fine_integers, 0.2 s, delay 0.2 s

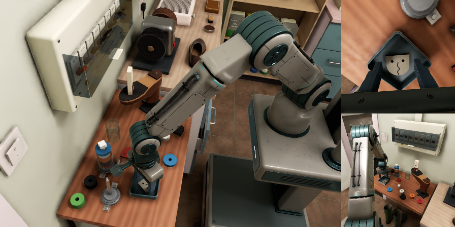R 525 295 37, 0 -1 -100, 75 -66 0, 54. Camera 445 702 790, 4 -69 -73, -99 -13 7
52500,29466,3715,28548,13017,-73,5367

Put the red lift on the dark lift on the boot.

54136,25225,7545,27174,15662,-55,5367
